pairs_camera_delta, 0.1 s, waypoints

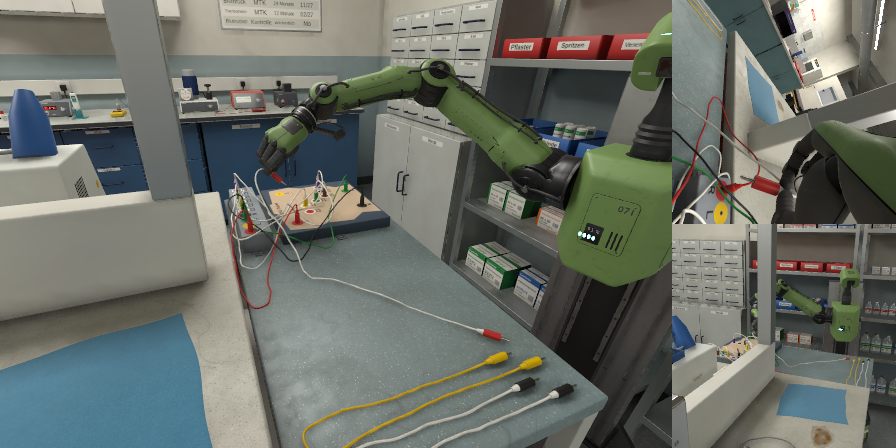R -159 -113 768, -58 74 33, -24 23 -94, 0, tips 17 37 106, 21 53 107, 7 45 63, -10 43 56. Base. Camera 411, 1 -89 -45

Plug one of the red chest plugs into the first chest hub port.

position x=-43 y=-15 z=+28 rotation rx=+4.0 ry=+1.0 rz=+13.3 thumb thumb_x=+1 thumb_y=+7 thumb_z=-3 index index_x=+0 index_y=-6 index_z=-3 middle middle_x=+0 middle_y=-1 middle_z=+1 ring ring_x=+0 ring_y=+0 ring_z=+0 | base forward=+0 left=+0 turn_left=+0.0
